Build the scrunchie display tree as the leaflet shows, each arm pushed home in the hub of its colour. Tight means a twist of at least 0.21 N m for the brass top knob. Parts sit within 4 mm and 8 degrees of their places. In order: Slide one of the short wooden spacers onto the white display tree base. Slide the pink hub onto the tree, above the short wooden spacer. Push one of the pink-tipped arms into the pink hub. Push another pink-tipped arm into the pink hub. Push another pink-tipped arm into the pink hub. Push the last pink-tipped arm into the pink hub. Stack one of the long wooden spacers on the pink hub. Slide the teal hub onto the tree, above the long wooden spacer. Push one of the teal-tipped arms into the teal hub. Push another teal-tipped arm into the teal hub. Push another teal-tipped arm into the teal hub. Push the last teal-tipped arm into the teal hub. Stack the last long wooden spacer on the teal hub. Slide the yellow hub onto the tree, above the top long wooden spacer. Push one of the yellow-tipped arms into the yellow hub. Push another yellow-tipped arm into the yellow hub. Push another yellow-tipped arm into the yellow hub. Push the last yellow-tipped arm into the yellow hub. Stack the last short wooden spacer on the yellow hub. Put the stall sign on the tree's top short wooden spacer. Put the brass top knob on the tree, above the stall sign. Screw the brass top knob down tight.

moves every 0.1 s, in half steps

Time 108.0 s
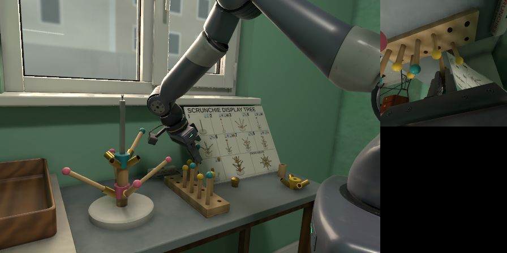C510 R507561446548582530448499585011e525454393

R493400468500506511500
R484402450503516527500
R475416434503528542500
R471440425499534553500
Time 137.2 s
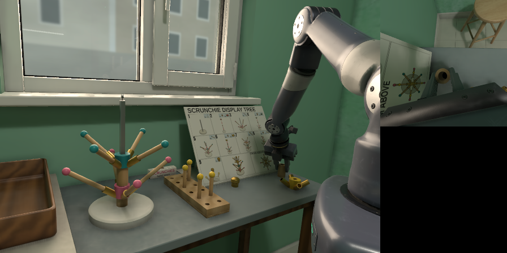C510 R595584495531586540578501438029e580462427

hold
R499492498
R499476498
R493456494
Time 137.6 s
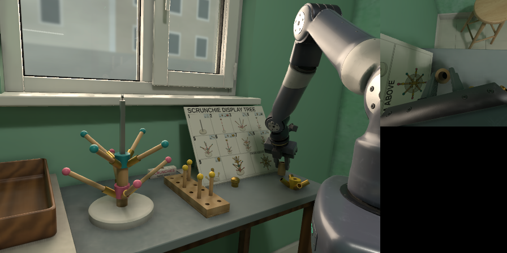C510 R595581495531586540578501438029e580460426

R480438485
R462422473
R444412463
R432410456
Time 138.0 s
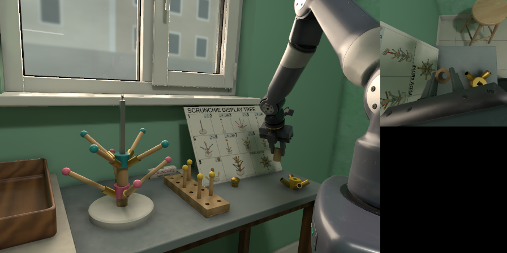C510 R586564489531586540578501438029e576447417

R426412452498502501500
R423416449
R423420449
R420422448
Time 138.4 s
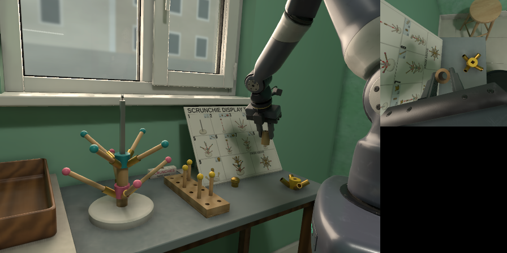C510 R569546478531587539578501437029e569434403

R417424447
R416428448
R412428445
R414432444500502500500
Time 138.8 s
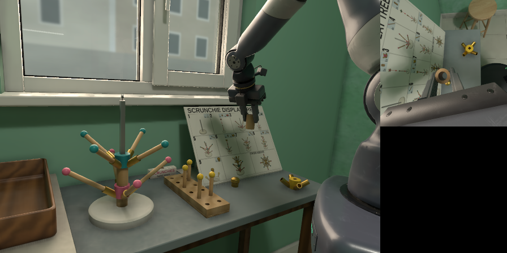C510 R550530466531587539578501437029e564426388

R412432445
R412436445
R410438444
R409442442
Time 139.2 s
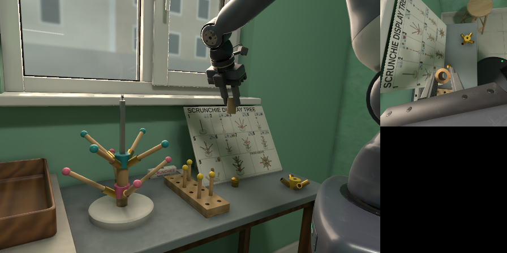C510 R531517454531587539577501437029e560422377

R407446443
R406448441
R403450440
R405456439498502501500
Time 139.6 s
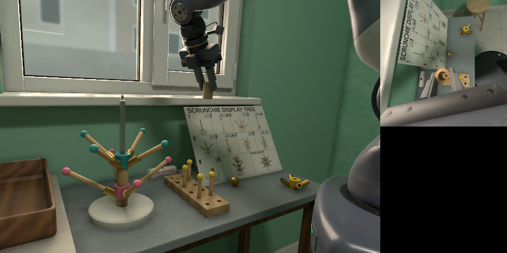C510 R510506440531587539577501437029e554421371

R403462440
R403466438
R400470437
R400478437
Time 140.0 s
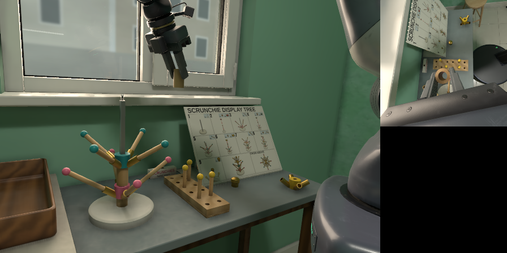C510 R488499426532587538577500436029e544425368

R397484436
R399494435
R398504433501502502500
R406514441
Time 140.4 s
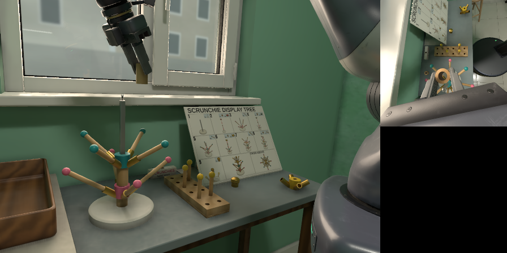C510 R466498412532587538576501435029e529434365

R416520448500500500500
R436522458
R457518471
R478510486
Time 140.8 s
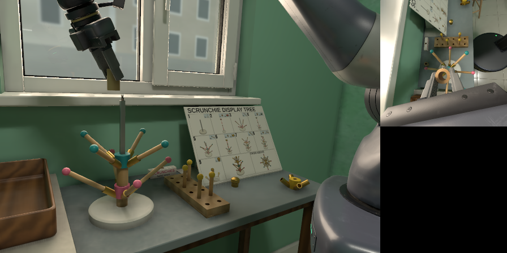C510 R453502404532587538577500436029e517445362

R493504494
hold
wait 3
R505498502
R506498504
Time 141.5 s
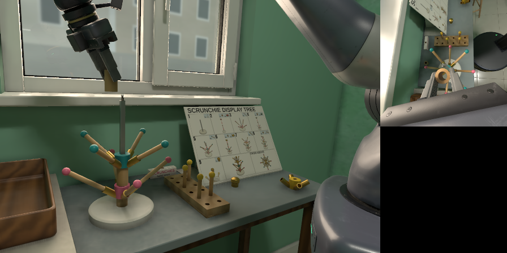C510 R452503403532587538577500436029e516446362

hold
hold
hold
R515500515
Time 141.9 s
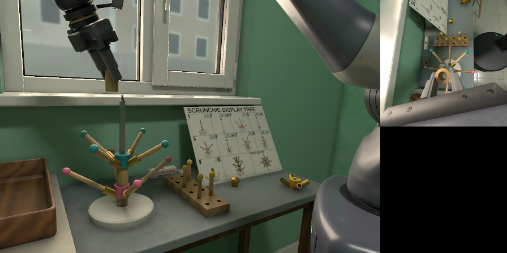C510 R453503404532587538577500436029e516446362

R527500527
R527502527
R519508518
R511514510
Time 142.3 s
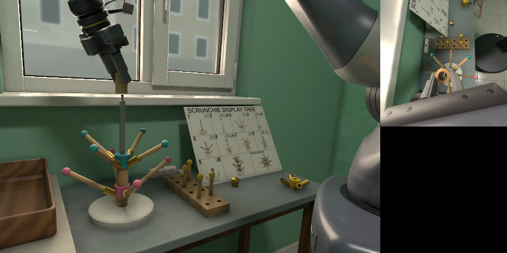C510 R457504409532587538576500436029e520443364

R506518504
R503518501
R502520499
R502522499
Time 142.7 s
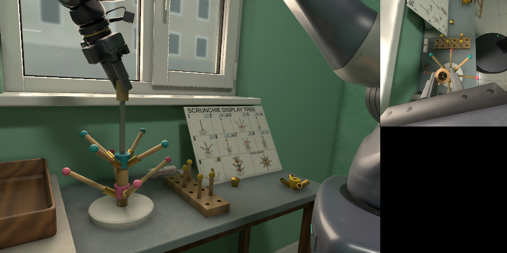C510 R458508409532587538576500435029e519443365

R502526499
R503544501
R503564501
R503586501
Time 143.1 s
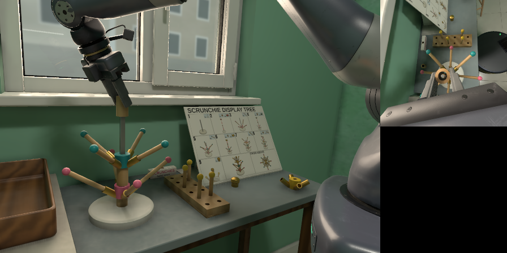C510 R457518409532587538576500435029e517446365

R502598499
R502596499
R502584499
R503558501
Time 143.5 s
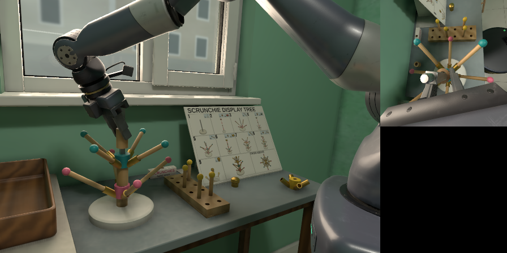C510 R457541409532587538576500435029e513452366

R503532501
R503512501
hold
hold
R502500499500500500529
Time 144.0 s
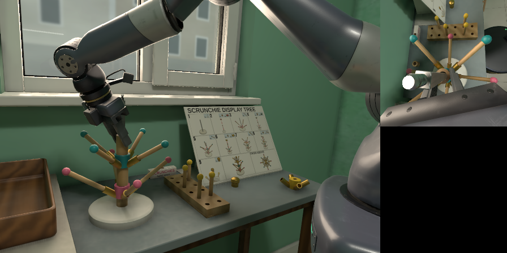C510 R457543409532587538576500435029e512454367

hold
hold
hold
hold
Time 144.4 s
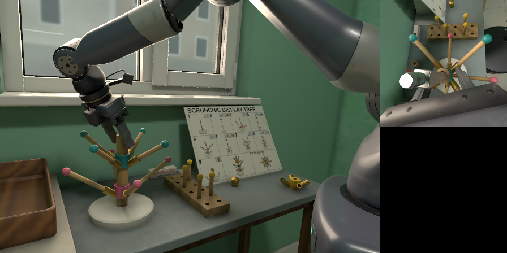C510 R457543409532587538576500436058e511454367

hold
R503488501
R503472501
R506448504501502502500
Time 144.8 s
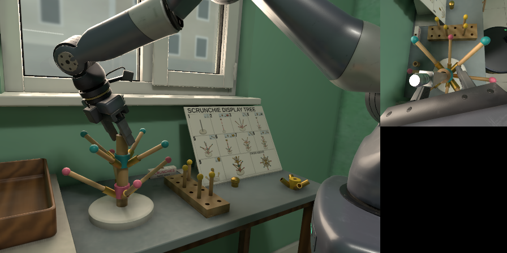C510 R457541409532587538576500435058e512453366

R514426511499506503500
R531418530497512503500
R554428553496518506500
R575448570497524508500
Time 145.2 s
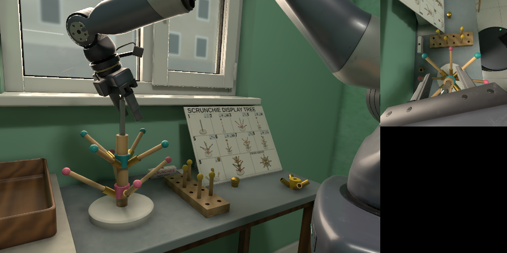C510 R463525416532588534571502429058e520445369

R588466575495528509500
R591484573494530507500
R595496572494534507500
R600506567494536507500
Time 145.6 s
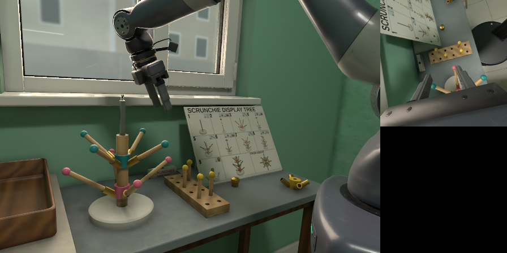C510 R480521430533591525556502417058e531438378

R602514562495536504500
R606518560495540502500
R604524557495542502500
R603528550495540502500
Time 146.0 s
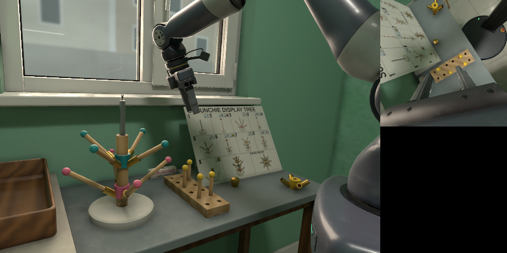C510 R505525445535593509526499403058e541436388

R605534545496542500500
R605536543495542498500
R606542541494542496500
R603542535495542493500
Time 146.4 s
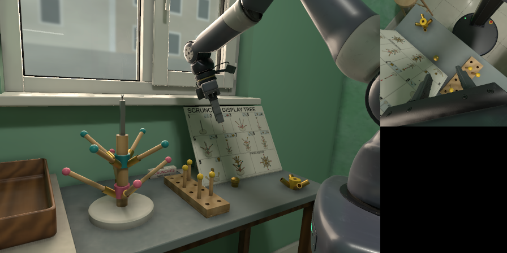C510 R524532454536593495498495400058e549439398

R606546532494542492500
R604548528496540491500
R605552526496540491500
R606554523497538488500
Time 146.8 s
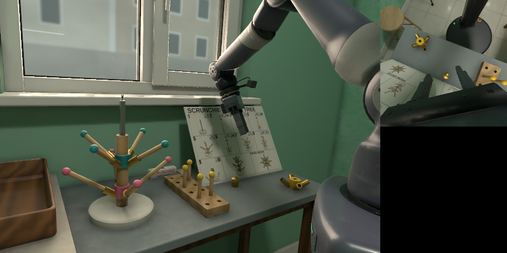C510 R547543461538590480467493406058e557446410

R603556520497536488500
R601558515497534488500
R603562511496532486500
R602566507496528486500
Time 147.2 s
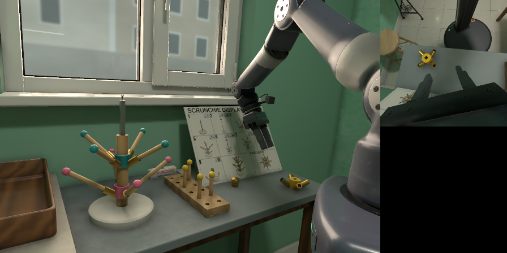C510 R572557466538586465440494420058e567456421

R596568505497526488500
R590568502499522487500
R578564498500518489500
R557554495499512492500
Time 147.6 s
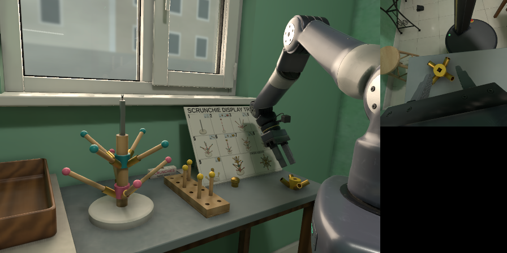C510 R590571467538582457428498431058e576469429

R534540494500508496500
R517524495501504497500
hold
hold
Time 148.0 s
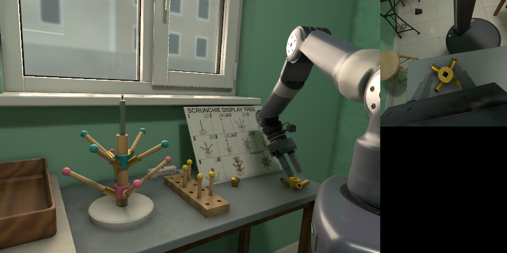C510 R597578466539580455424500435058e579473431

hold
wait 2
R497498497
hold
R498498496
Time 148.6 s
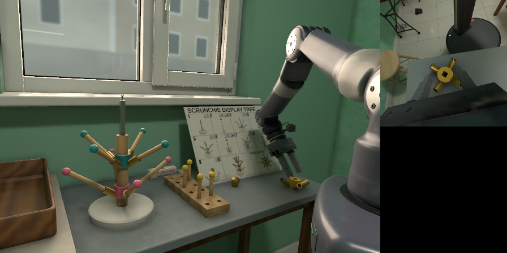C510 R596578466539580455424500435058e579473431

hold
hold
R503516497
R506530493
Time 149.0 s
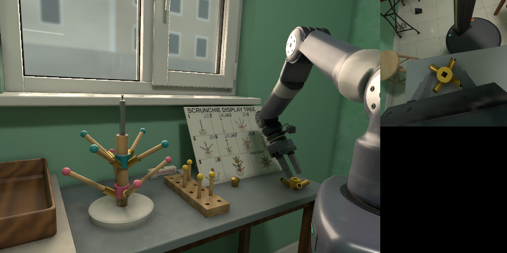C510 R596579466539580455424500435058e579474432

R507534490
R506528493
R502516495
hold
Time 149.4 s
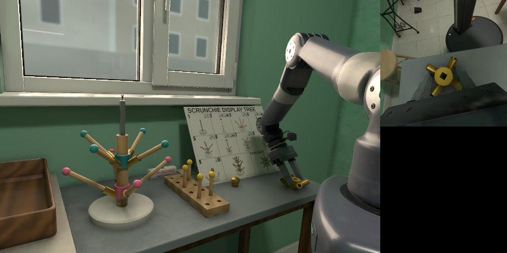C510 R597586464539580455424500435058e579477433

hold
hold
R500500500500500500460
R500500500500500500460
R501498497500500500460
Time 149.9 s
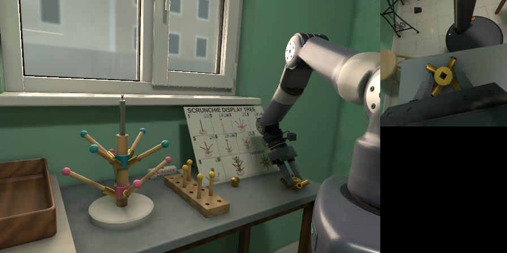C510 R597586465539580455424500435046e579478433

R501498497500500500460
R499498498500500500490
R499498498500500500490
R499490498500500500490
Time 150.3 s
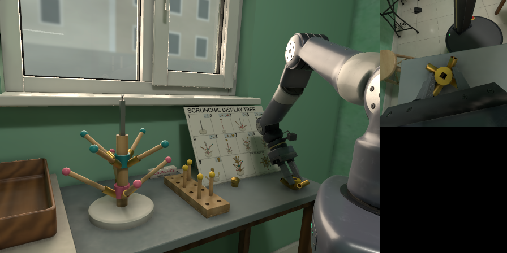C510 R597586464539580455424500435043e579477433

R499474498
R489454494500502500500
R468436488503506501500
R444426481503512501500
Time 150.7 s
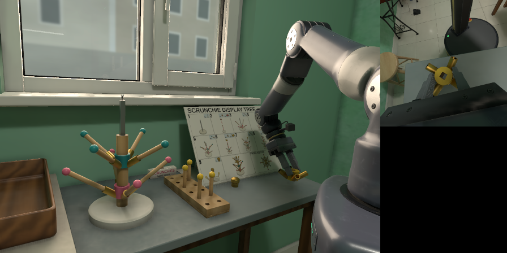C510 R593575463537581454422500438043e578470430

R420420472503516501500
R407420467503518501500
R400420466503520503500
R397426465503522503500
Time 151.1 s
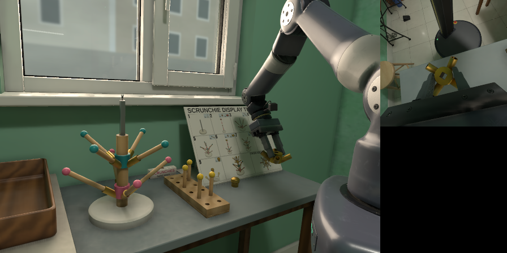C510 R572558456529583452414501449043e570456422

R394430464503522503500
R392430465503524503500
R394434464502526504500
R393436462501528502500
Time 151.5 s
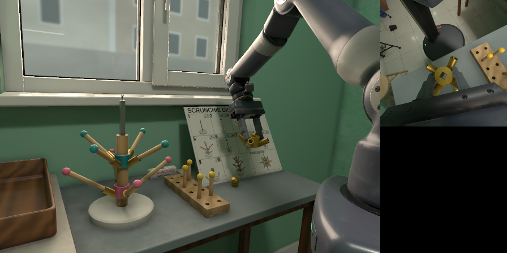C510 R549544448519584450406500465043e563447414

R392436463501528502500
R388436464501528502500
R390438464499528503500
R389440462499528503500
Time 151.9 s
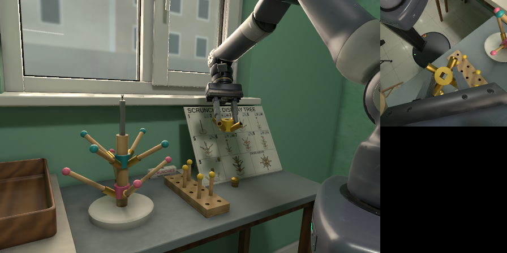C510 R528532441509585447402500482043e556441406

R387440462496528502500
R388442464496528502500
R388444464496526502500
R386444461496524502500
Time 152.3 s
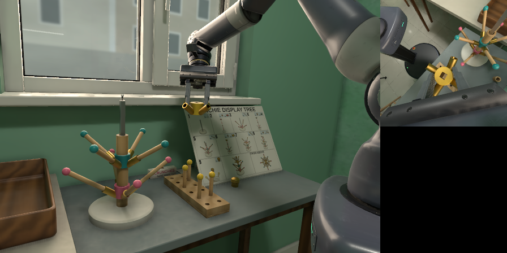C510 R504519433498583445400499502043e549440400

R387446462496524502500
R387448462495522502500
R385452463494520501500
R390460464496518500500
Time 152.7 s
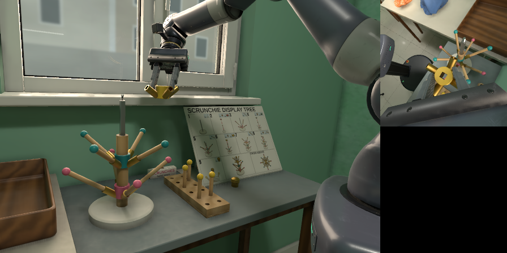C510 R479508425489581443402499518043e541442397

R397466465496516502500
R417478471496512502500
R444492481
R469500490499504503500
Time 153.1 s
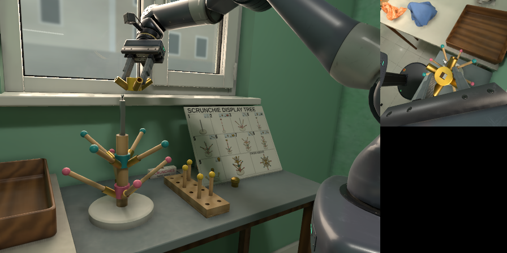C510 R460504418484580442404500526043e532449395

R489500496
R500498500500500500500
hold
hold
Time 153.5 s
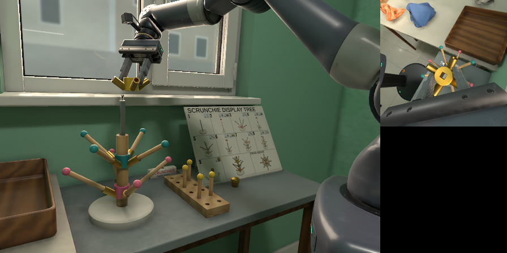C510 R459504418484580442404500527043e531450395

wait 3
R504498500
hold
R504498500
hold
hold
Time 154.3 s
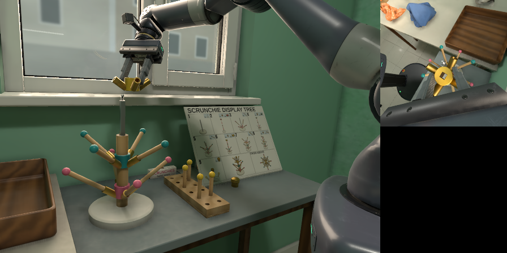C510 R460504418484580442404500527043e532449395

R497498479
R490500458
R489500450
R491502454
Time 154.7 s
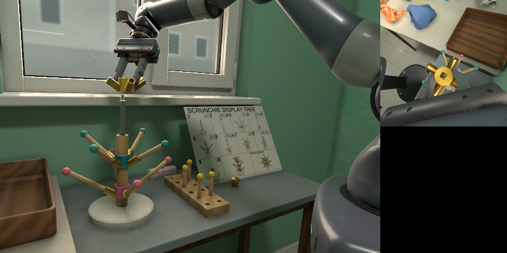C510 R457504410484580442404500527043e532446391

R493506468
R496512482
R500516496
R502516499
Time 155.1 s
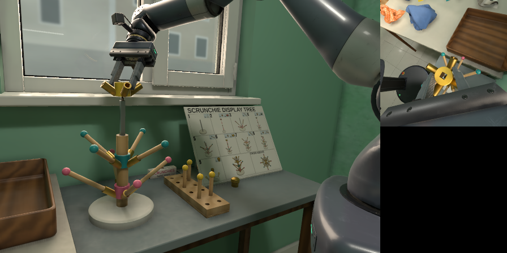C510 R456507407484580442404500527043e531444389

R503518501
R504518498
R502520499
R502526499
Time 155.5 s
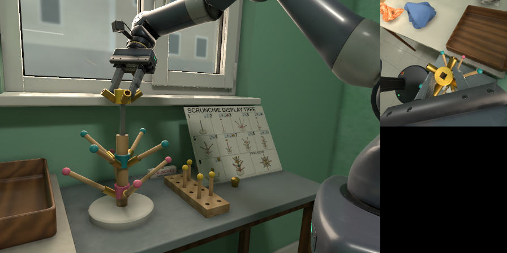C510 R456511407484580442404500527043e531445390

R502544499
R503562501
R503572501
R504572500
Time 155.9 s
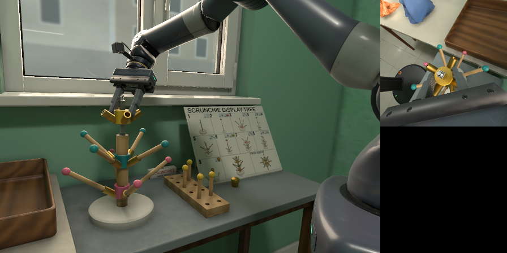C510 R456526407484580442404500527043e528449391

R502552499
R502528499
R502510499
hold
hold
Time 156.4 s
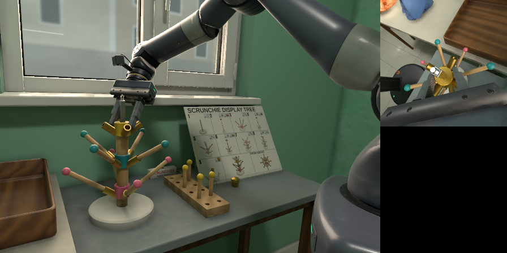C510 R456532407483580442404500527043e527452393

R502500499500500500515
hold
hold
hold
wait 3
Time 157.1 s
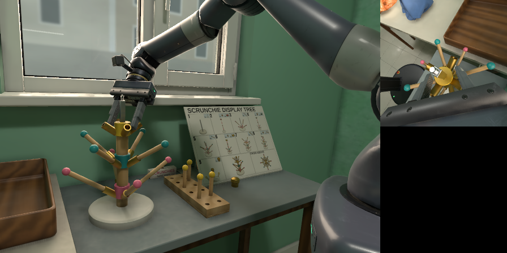C510 R456532407484580442404500527055e527452393

hold
R504486505
R506462515
R507446521
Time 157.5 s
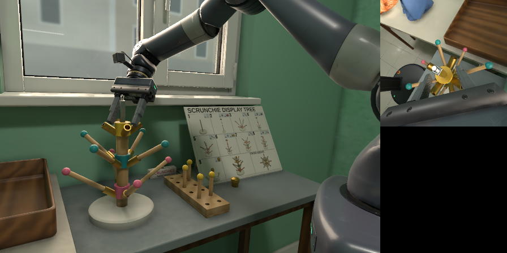C510 R457528408483580442404500527058e528451393

R509444520
R506458513
R504480505
R503496501
